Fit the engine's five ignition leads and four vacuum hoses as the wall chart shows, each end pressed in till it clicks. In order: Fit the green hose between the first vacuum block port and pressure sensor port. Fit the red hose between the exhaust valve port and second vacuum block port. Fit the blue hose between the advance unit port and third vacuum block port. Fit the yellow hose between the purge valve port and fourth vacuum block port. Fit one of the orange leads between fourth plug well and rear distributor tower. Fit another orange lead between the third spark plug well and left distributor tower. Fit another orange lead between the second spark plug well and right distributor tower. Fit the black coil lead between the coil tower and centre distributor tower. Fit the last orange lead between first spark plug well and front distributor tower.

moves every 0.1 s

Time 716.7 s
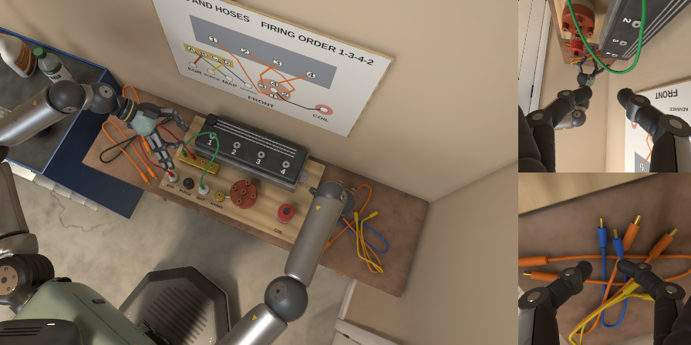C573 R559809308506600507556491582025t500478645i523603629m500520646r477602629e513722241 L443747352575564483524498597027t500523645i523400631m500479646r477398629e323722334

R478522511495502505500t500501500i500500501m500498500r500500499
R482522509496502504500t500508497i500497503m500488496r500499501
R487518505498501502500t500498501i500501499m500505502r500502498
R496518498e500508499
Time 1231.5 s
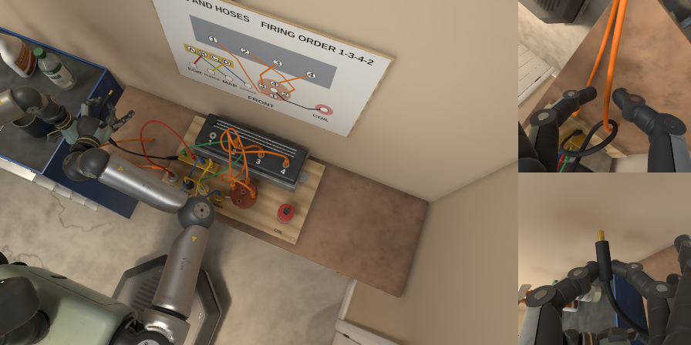C573 R385749380504532595566570473007t500487643i523578645m500512645r477578645e457745294 L357805366531593479481528594016t500517645i523397629m500484647r477398629e285714329

hold
hold
hold
hold
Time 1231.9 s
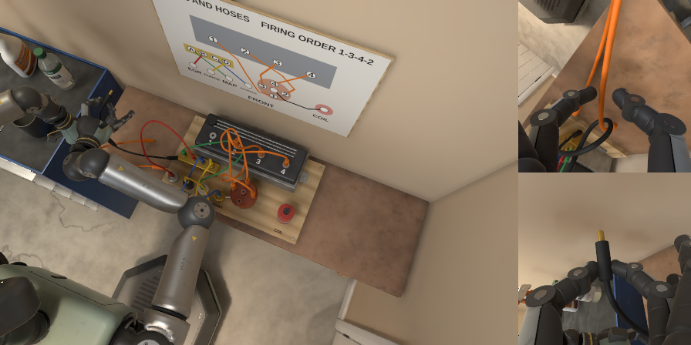C573 R385749380504532595566570473007t500487643i523578645m500512645r477578645e457745294 L357805366531593479481528594016t500517645i523397629m500484647r477398629e285714329

hold
hold
hold
hold
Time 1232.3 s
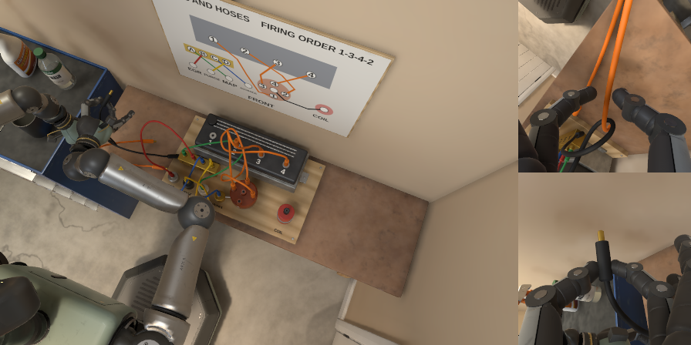C573 R385749380504532595566570473007t500487643i523578645m500512645r477578645e457745294 L357805366531593479481528594016t500517645i523397629m500484647r477398629e285714329

hold
hold
hold
hold
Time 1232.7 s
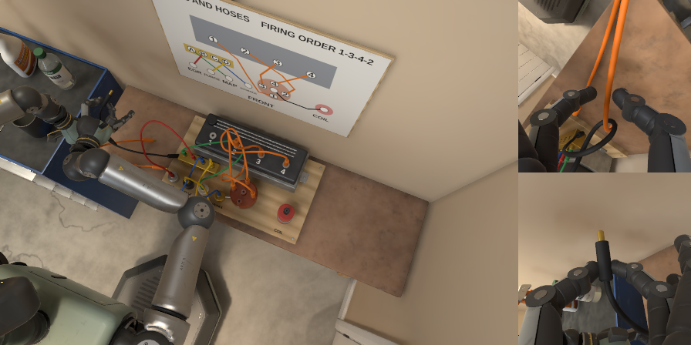C573 R385749380504532595566570473007t500487643i523578645m500512645r477578645e457745294 L357805366531593479481528594016t500517645i523397629m500484647r477398629e285714329

hold
hold
hold
hold
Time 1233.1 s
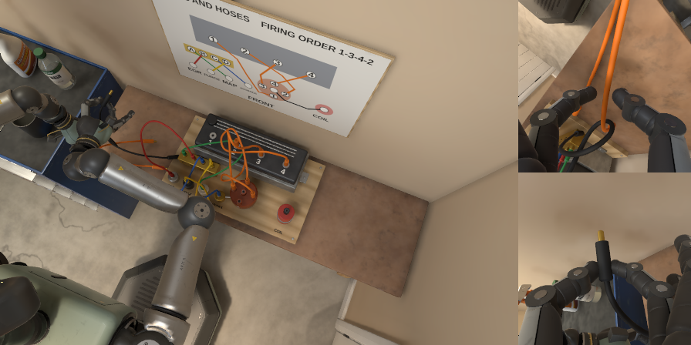C573 R385749380504532595566570473007t500487643i523578645m500512645r477578645e457745294 L357805366531593479481528594016t500517645i523397629m500484647r477398629e285714329

hold
hold
L500500499t500499501m500502500
L500500500t500496501m500506500
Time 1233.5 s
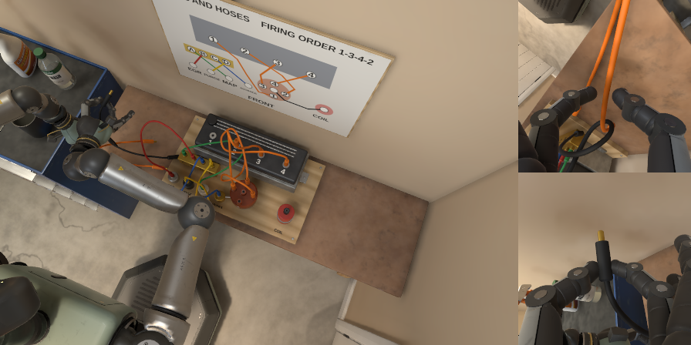C573 R385749380504532595566570473007t500487643i523578645m500512645r477578645e457745294 L357806366531593479481528594015t500517645i523397629m500485647r477398629e285715329

Lt500496500
Lt500494500m500506500
Lt500494500m500506500
Lt500495500m500506500
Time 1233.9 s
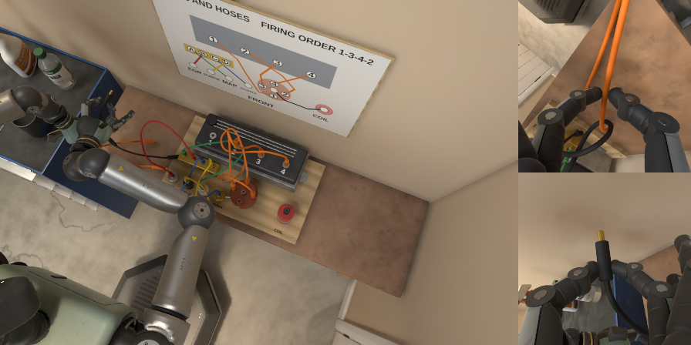C573 R385749380504532595566570473007t500487643i523578645m500512645r477578645e457745294 L357806367531593479481528594005t500513646i523397629m500490647r477398629e285715329

Lt500494500m500506500
Lt500493499m500507499
L501499499t500495498m500506498
Lt500490496i500503502m500513494r500502502
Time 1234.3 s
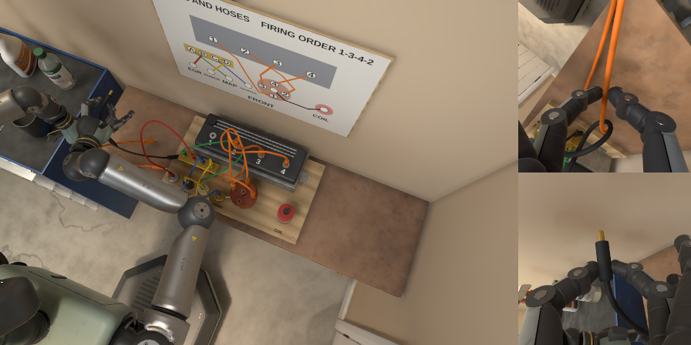C573 R385749380504532595566570473007t500487643i523578645m500512645r477578645e457745294 L357806367531593479481528594004t500512647i523397629m500491648r477398629e285715329

Lt500486494i500506505m500520491r500506505
R501498499 Lt500484493i500506505m500522489
R502498501 Li500506505r500506505
R505498503500499500500 Lt500485493i500506505r500506505
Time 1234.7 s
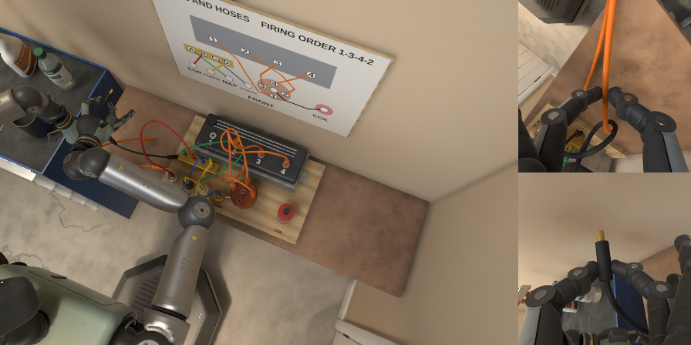C573 R386749381504532595566570473007t500487643i523578645m500512645r477578645e457744294 L357806367531593479481528594003t500512647i523404635m500491648r477404634e285715329

R508497506500498500500 Li500507505r500506505
R510495508500498500500 Li500507504r500507505
R511494510499497500500 Li500507504
R511493511500497500500 Li500507504
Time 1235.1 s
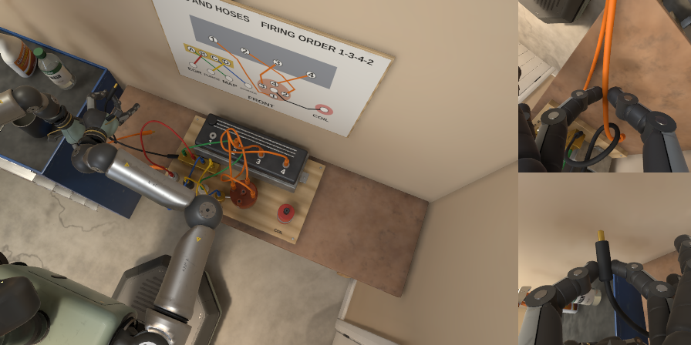C573 R390747385501533595567570475007t500487643i523578645m500512645r477578645e462739293 L357806367531593479481528594003t500512646i523412640m500491648r477411640e285715329

R512493511500497500500 Li500507504r500503502
R512493511500497500500 Li500507504
R511491511500497500500 Li500506503
R511491510500497500500 Li500505502
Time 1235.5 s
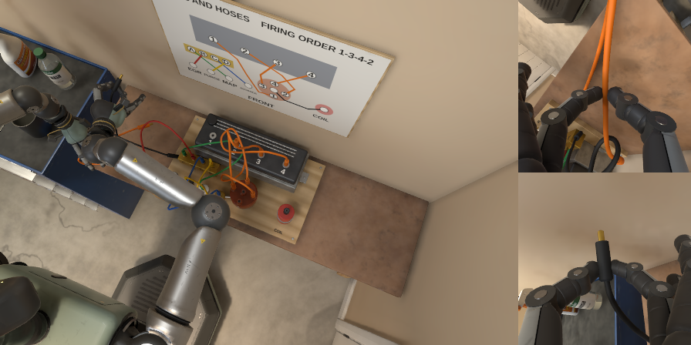C573 R394744391497532595568570478007t500487643i523578645m500512645r477578645e468733292 L357806367531593479481528594003t500512646i523420644m500491648r477413641e285715329

R512490511500497501500
R512490511500497501500e508497497
R511489511500497500500
R511488510500497500500
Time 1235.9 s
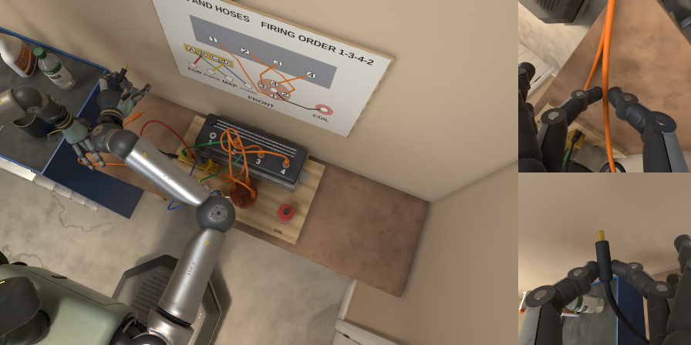C573 R399740397493532594569570481007t500487643i523578645m500512645r477578645e471731290 L357806367531593479481528594003t500512646i523422645m500491648r477413641e285715329

R509487509500497500500
R509487508500497500500m500447447
R508486506500497500500
R507485505500498500500
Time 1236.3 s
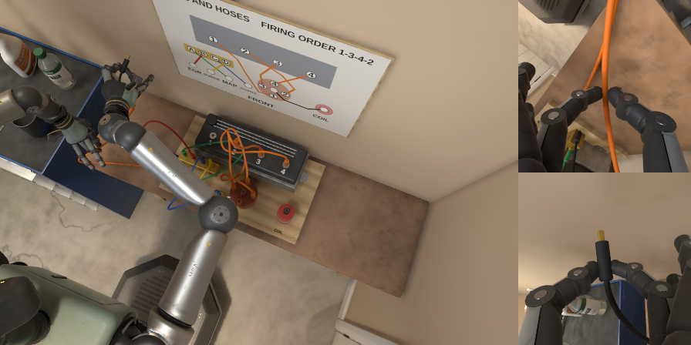C573 R402734401488532594570570484007t500487643i523578645m500512645r477578645e473727290 L357806367531593479481528594003t500512646i523422645m500491648r477413641e285715329

R506483504500498500500
R505483503500497500500
R505484502
R504487501500498500500
